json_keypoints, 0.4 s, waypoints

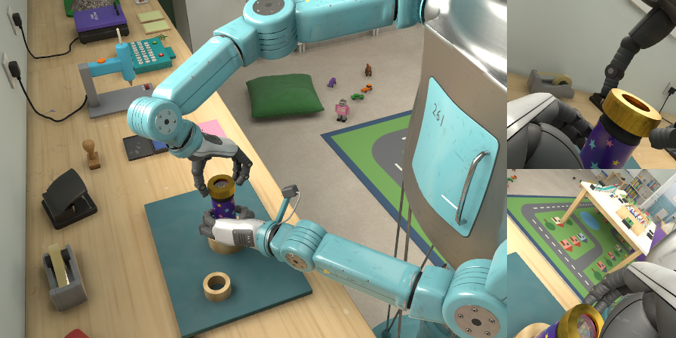R 490 -167 934, 0 1 -100, -95 -32 0, 57, tips 15 11 124, 24 82 125, 7 82 125. L 492 -162 860, 8 -92 -38, -100 -9 0, 40, tips 15 -18 124, 21 -73 125, 4 -74 125. Base. Camera 523 552 1536, -11 -77 -62, -98 18 -6
{"right": {"points": [490.5, -168.4, 1054.0, 526.9, -155.1, 934.2, 454.0, -179.5, 934.0], "thumb": [15.1, 10.6, 124.5], "index": [24.2, 82.5, 125.3], "middle": [6.9, 82.5, 125.0]}, "left": {"points": [481.7, -51.3, 905.6, 461.5, -164.7, 860.2, 521.6, -159.4, 860.5], "thumb": [15.1, -18.3, 124.4], "index": [20.8, -73.4, 125.1], "middle": [4.0, -73.8, 125.0]}, "base": [0.0, 0.0, 0.000]}

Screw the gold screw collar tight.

{"right": {"points": [491.2, -168.3, 1054.0, 525.8, -155.1, 934.0, 456.8, -181.6, 934.0], "thumb": [15.1, 13.6, 124.5], "index": [24.2, 79.5, 125.3], "middle": [6.9, 80.0, 125.0]}, "left": {"points": [481.7, -51.4, 905.5, 469.0, -164.0, 860.1, 514.1, -160.1, 860.3], "thumb": [16.3, -35.8, 121.2], "index": [20.4, -61.2, 122.5], "middle": [4.2, -66.7, 123.2]}, "base": [-0.1, 0.2, 0.000]}
